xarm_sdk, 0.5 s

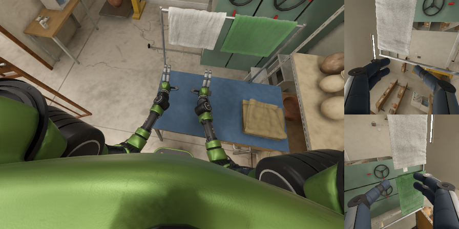R 638 -123 1055, 92 0 39, -39 0 92, 50, tips 0 -34 146, 12 33 147, -12 33 147. L 638 123 1056, 92 0 39, 39 0 -92, 49, tips 0 34 145, 12 -33 147, -12 -33 147. Base. Camera 87 8 1720, 35 6 -94, 16 -99 0
right.set_servo_cartesian([638.1, -123.0, 1055.5, 66.9, -0.1, 89.8])
right.set_gripper_position(335)
right.move_thumb(0.0, -34.1, 145.7)
right.move_index(11.5, 33.0, 146.8)
right.move_middle(-11.5, 32.5, 146.9)
left.set_servo_cartesian([637.5, 122.6, 1056.1, -67.2, 0.0, -90.0])
left.set_gripper_position(333)
left.move_thumb(0.0, 33.9, 145.5)
left.move_index(11.5, -32.6, 146.6)
left.move_middle(-11.5, -32.5, 146.6)
base.move(0.0, 0.0, 0.0)

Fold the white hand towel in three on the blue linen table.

right.set_servo_cartesian([706.7, -121.0, 1075.4, 64.4, 0.0, 89.8])
right.move_thumb(0.0, -34.4, 145.8)
right.move_index(11.5, 33.2, 146.8)
right.move_middle(-11.5, 32.8, 146.9)
left.set_servo_cartesian([708.3, 124.4, 1077.0, -64.9, -0.3, -90.0])
left.set_gripper_position(334)
left.move_thumb(0.0, 34.1, 145.5)
left.move_index(11.5, -32.8, 146.6)
left.move_middle(-11.5, -32.7, 146.6)
